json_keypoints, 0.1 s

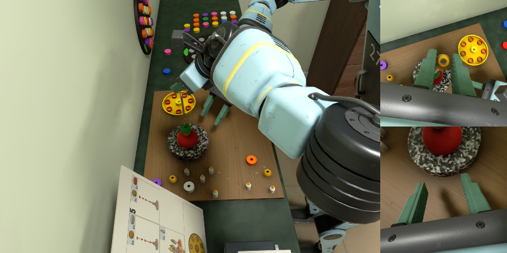R 501 -91 888, 49 48 -73, 71 -71 1, 48. L 577 -28 1087, 59 -35 -73, -50 -86 0, 21. Base. Camera 498 485 1535, 8 -64 -77, -100 -3 -8
{"right": {"points": [442.9, -148.2, 976.0, 476.9, -66.6, 888.0, 525.3, -114.9, 888.4]}, "left": {"points": [506.3, 13.5, 1173.9, 567.0, -45.9, 1086.6, 587.8, -10.2, 1086.5]}, "base": [0.0, 0.0, 0.000]}

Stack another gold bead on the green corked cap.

{"right": {"points": [443.3, -148.2, 976.1, 477.4, -66.6, 888.0, 525.7, -114.9, 888.5]}, "left": {"points": [504.7, 13.7, 1168.1, 570.6, -36.5, 1080.7, 580.6, -19.2, 1080.6]}, "base": [0.0, -0.2, 0.000]}
